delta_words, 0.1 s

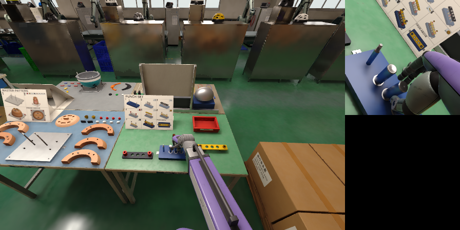R 26 809 582, 0 100 0, -38 0 92, 33, tips 15 23 122, 21 72 123, 4 72 123, -13 72 120, -28 74 108. Base. Camera 894, 0 66 75, 100 0 0

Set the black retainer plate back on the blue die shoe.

R left 2 up 16 open 5t500497500i500503500m500503500r500504500l500503500 B500500500
